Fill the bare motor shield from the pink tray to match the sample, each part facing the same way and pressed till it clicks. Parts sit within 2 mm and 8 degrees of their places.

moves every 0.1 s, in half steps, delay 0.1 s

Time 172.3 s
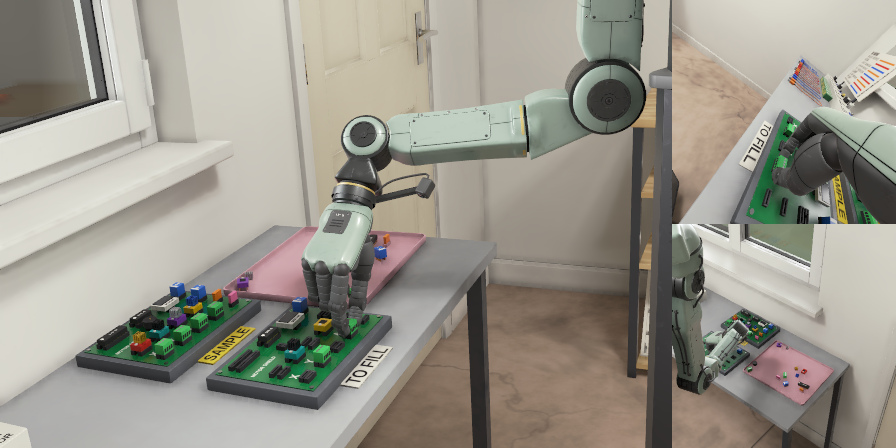C519 R493636528498600497451496413006t519540648i521576650m508554576r487551567e588566546

R500500500t500499500i500501500
R500498500
R500490500t500499500
R500482502t500501500
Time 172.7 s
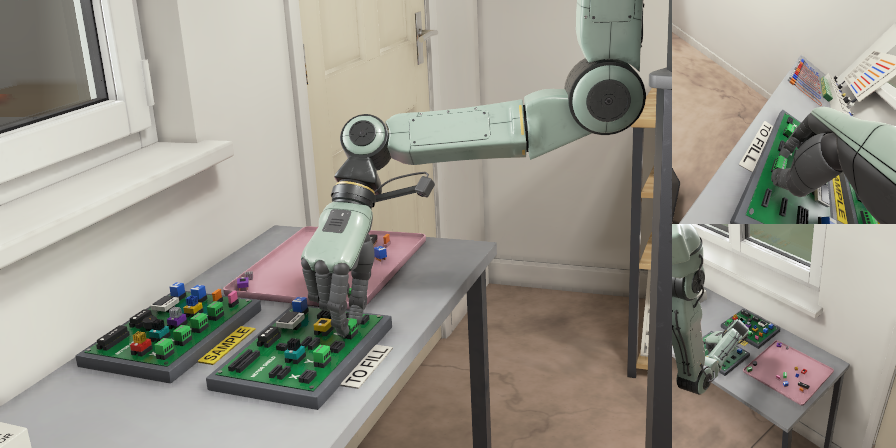C519 R493635528499600497451497413008t519538649i521578650m508554576r487551567e588566546

R501472510t500498500i499501500
R503464524502500502500t500494500i499506500m500500502r500499502
R507468558502498504500t500489500i499509500r500498506
R509476593504494504500t500487500i499511500m500499508r500499506
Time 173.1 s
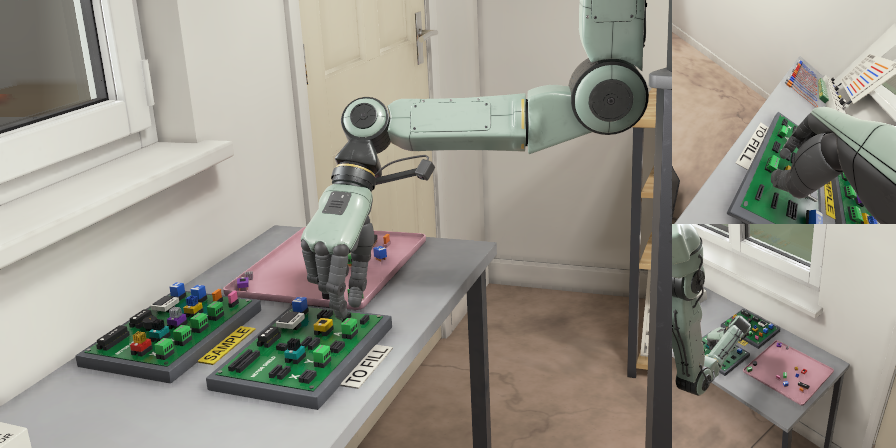C519 R494628535497600498451496413016t519533649i520583650m508554577r487550570e590566545

R510488615504492504500t501487500i500511500m500499505r500499507
R512496625504492504500t500488500i500511500m500500507r500499506
R512502627506494504500i500507500m500500507r500499505
R512500627508494504500i500502500
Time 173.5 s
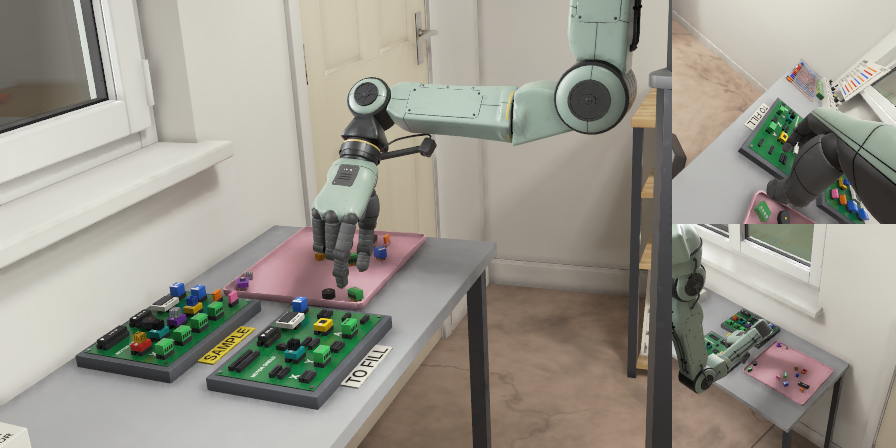C519 R496627561492600499456496410037t519518649i519596650m508553586r487549578e584566548

R513500629506492504500r500500502
R513500629506492504500
R511502629506494504500
R511502629506494504500
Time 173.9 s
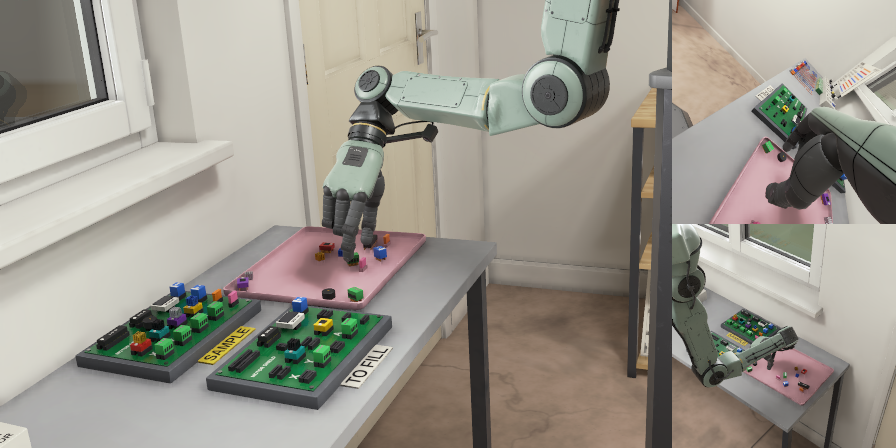C519 R499627589487599502461496408039t519516649i520596650m508553589r487549580e575564559

R511500629506492504500
R513500629506492504500
R512510625506494504500
R512518615506494504500
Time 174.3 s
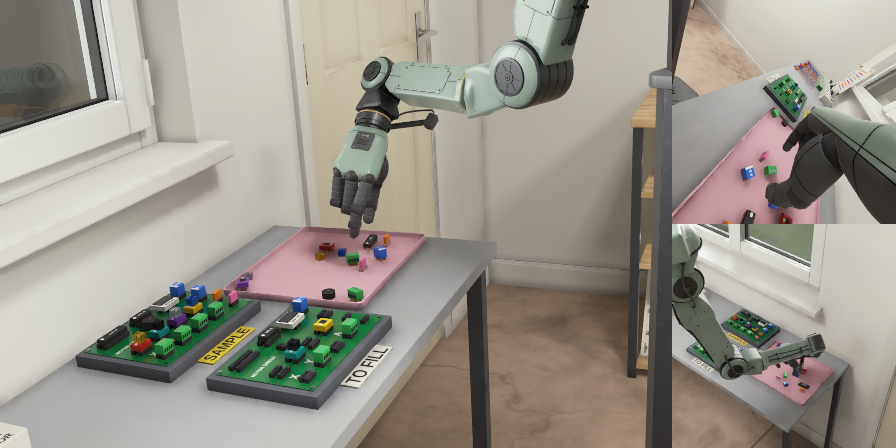C519 R502628617482598503466497406039t519516649i520596650m508553589r487549580e567558577

R509524589506494504500
R507526560
R502522530
R499514512502500500500
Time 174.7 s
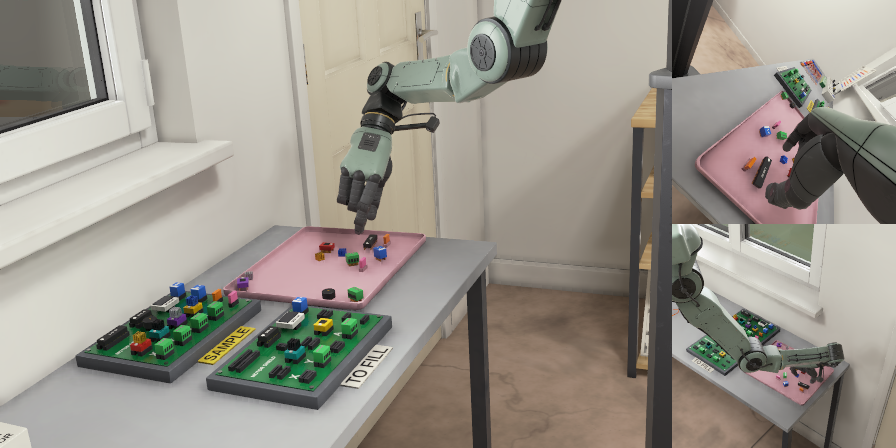C519 R503633631480598504469498405039t519516649i520596650m508553589r487549580e562552589

hold
R500502502
R500502500
hold
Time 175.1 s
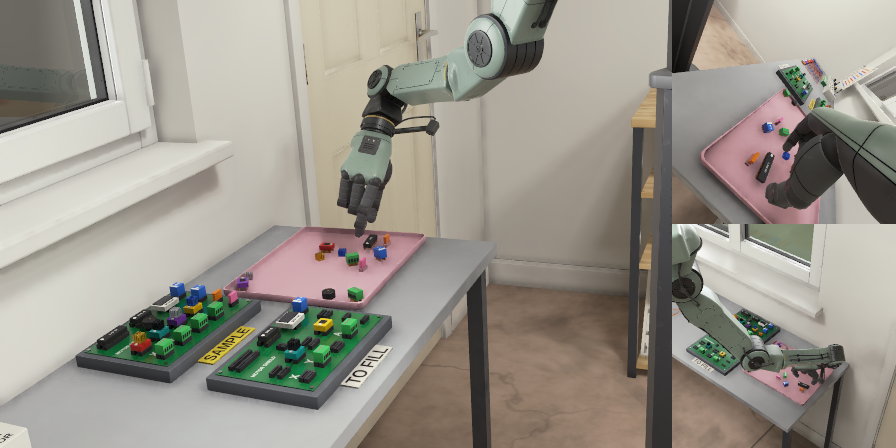C519 R503634631480598505469498405039t519516649i520596650m508553589r487549580e562552590

hold
R506512496
R510524493502500500500
R508530494
R502526500t500502500i500498500
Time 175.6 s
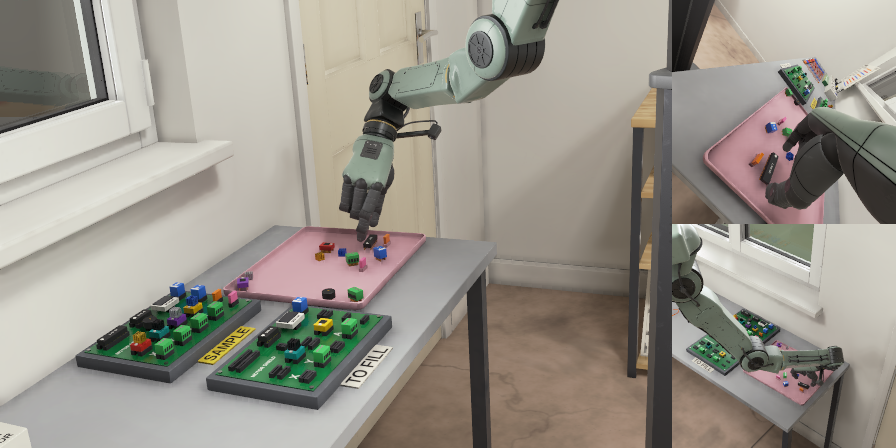C519 R504638630480598506469499405039t519516649i520596650m508553589r487549580e562552589

R500518502t500505500i500495500
R500512500i500495500
Rt500504500i500495500
Rt500504500i500495500
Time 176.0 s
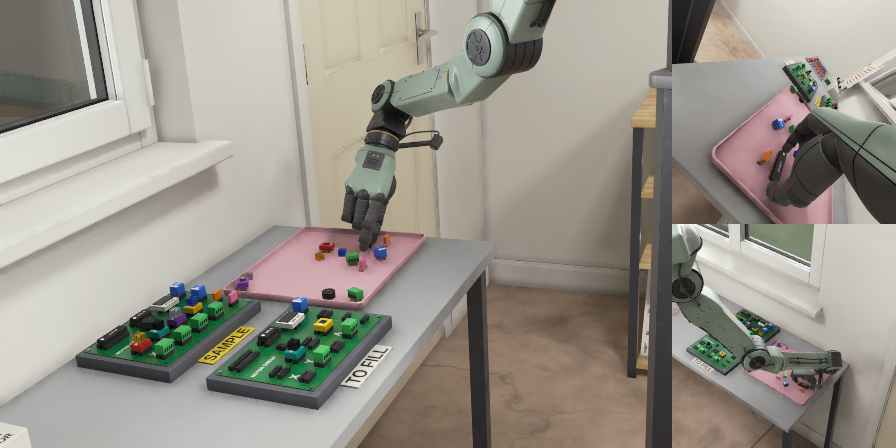C519 R505642630480598506469499405032t519521649i520591650m508553589r487549580e562551590

Ri500495500
R500502500t501502500i500497500
Rt501506499i501494499m500500498r500500497
R500500500t501510498i501490498m500500496r500500496
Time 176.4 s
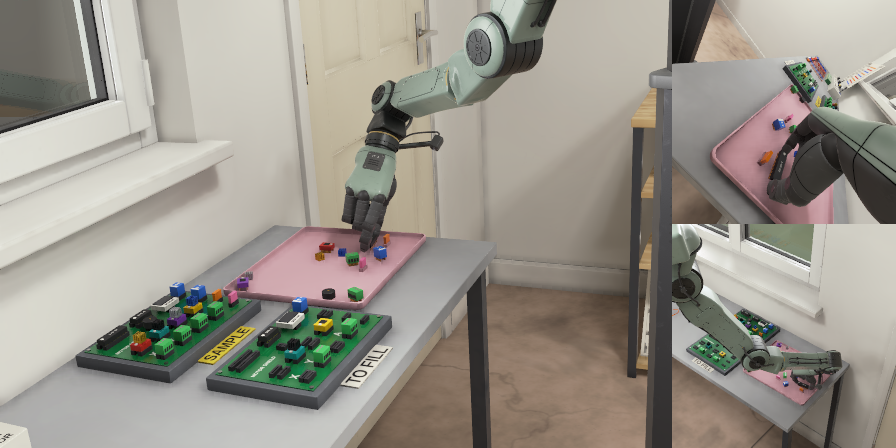C519 R505642630480598506469499405030t519521649i520589650m508553589r487549580e562551590

Rt501512498i501488498
R500492500t501516497i502484497m500500496r500500497
R498480496t501517497i502484497m500500496r500500497
R491470478t501519497i502481496m500500496r500500497
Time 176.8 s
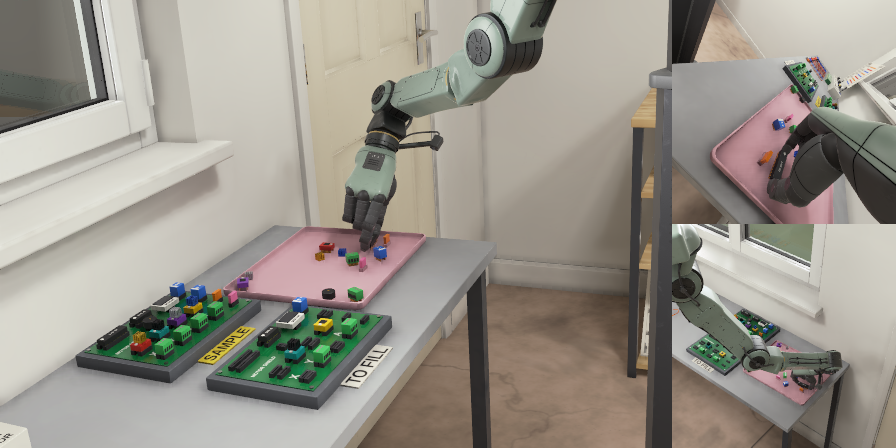C519 R504640630480598506469499405029t519523648i520588650m508553584r487549575e562552589

R482464457m500500496r500500497
R473458435500502500500m500500496r500501497
R466456416500504500500
R461462404498504500500m500501497r500501497
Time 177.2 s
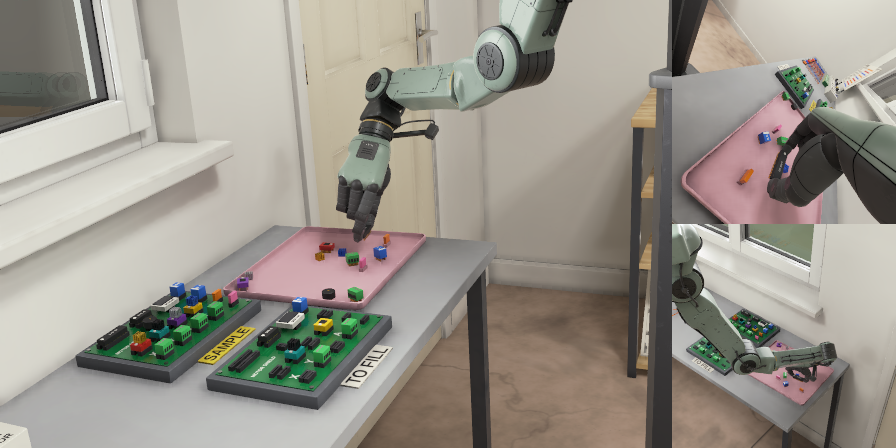C519 R500632620480598507468500405028t519523649i519588650m508553579r487549571e566558576

R455474392498504500500
R450486381498504502500
R450494377498504502500m500501499r500501498
R450498377498506502500
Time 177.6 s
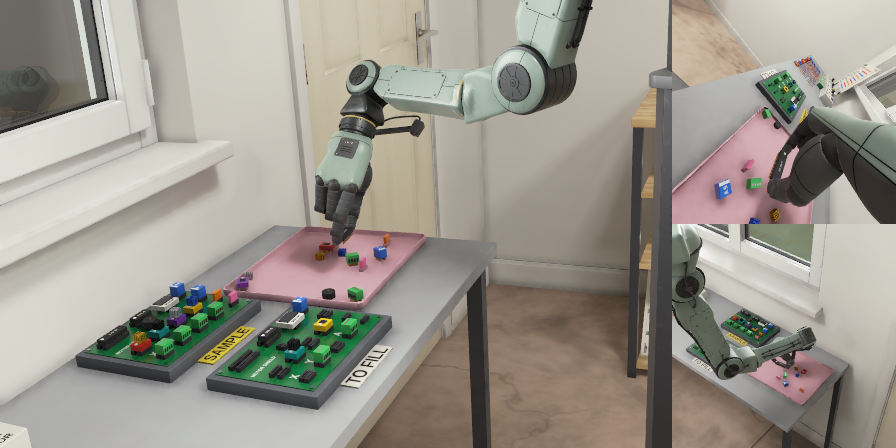C519 R490627596481598507465500406029t519523649i519588650m508554577r487550569e570563562

R450500377498506502500
R450500377498504502500
R450500379498504502500
R450500377498504502500
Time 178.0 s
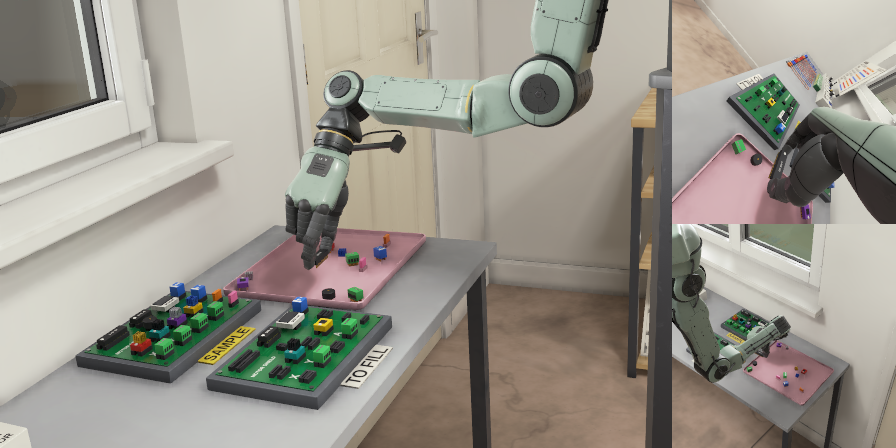C519 R479627569482598508461500408029t519523649i519588650m508555576r487551567e573564554

R450500377498506504500
R450500379498506504500
R450500377498504502500
R450498377498504502500
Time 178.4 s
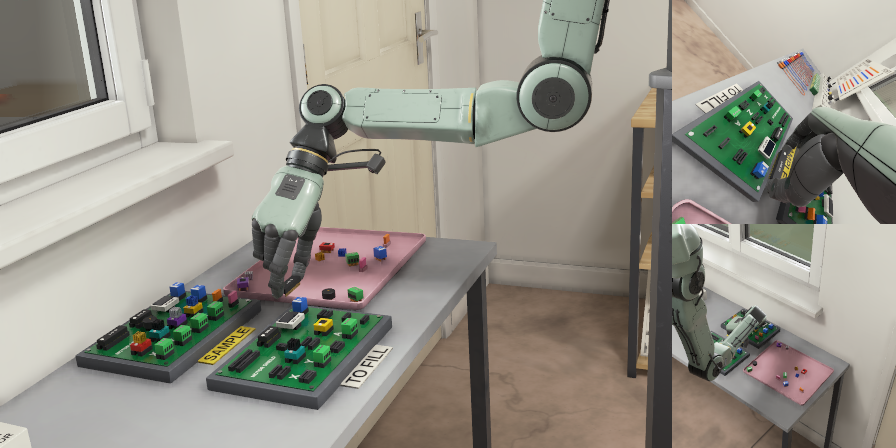C519 R469627543482598509457500410029t519523649i519588650m508555576r487551567e570564549

R452498381496504504500
R457504394496504504500
R464514414498504502500
R477522441
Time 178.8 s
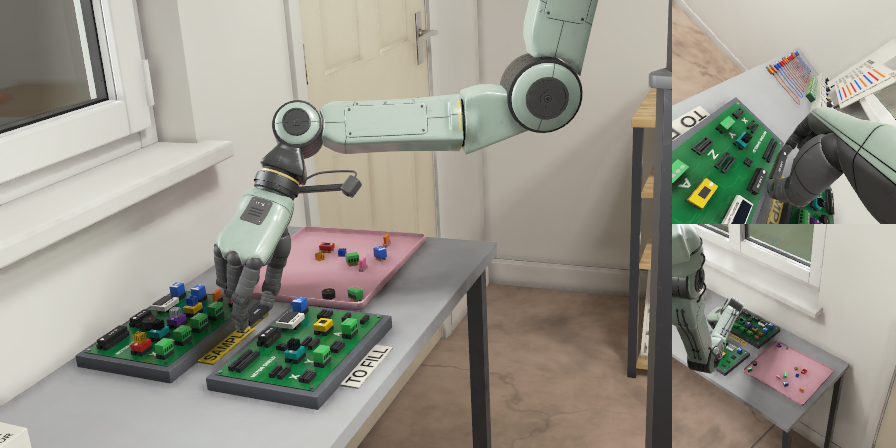C519 R459628519481598509454500411029t519523649i519588650m508555576r487551567e563563545

R488526469
R495526490
R498518498t500518496i503481496r499501500
R500512500
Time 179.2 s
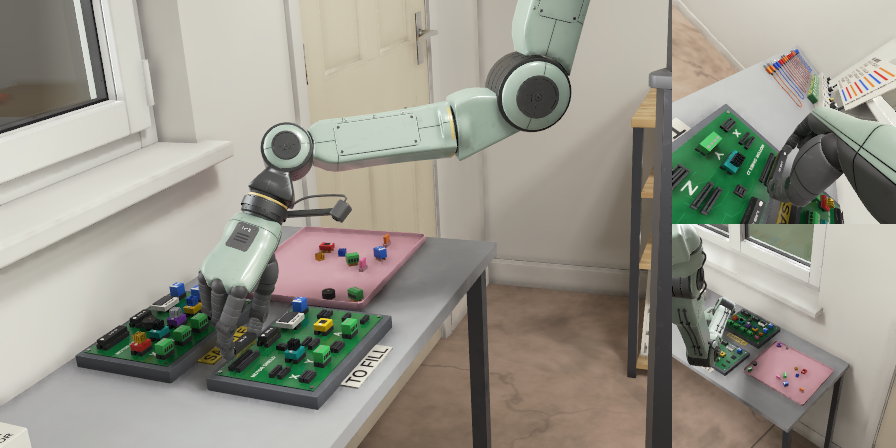C519 R456633513481598509454499411029t519523649i519588650m508555576r487551567e561562544

hold
R500502500
hold
hold
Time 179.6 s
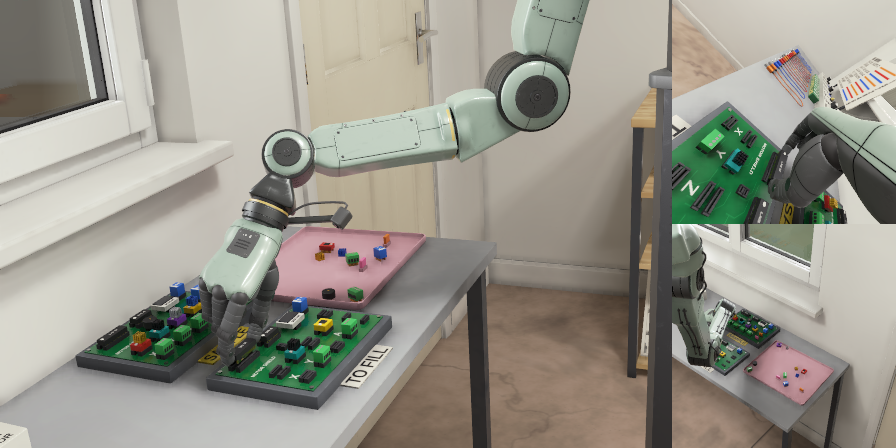C519 R456634513481598509454499411029t518523648i520588650m508555576r486552567e561562544

hold
R502504500502502504500
R504506498504502506500
R502508498504502506500
R500510500
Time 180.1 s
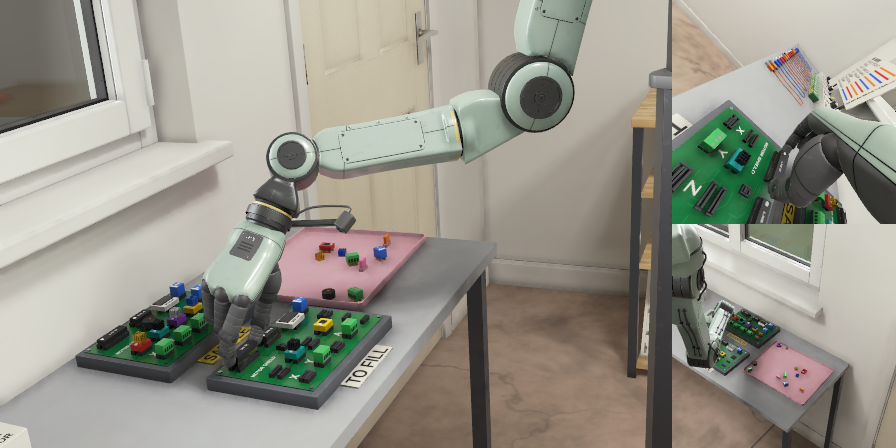C519 R457635513478597510453499412029t518523648i520588650m508555576r486552567e563562543

R502512500500500500500
R502512500
R502514502
R502518502
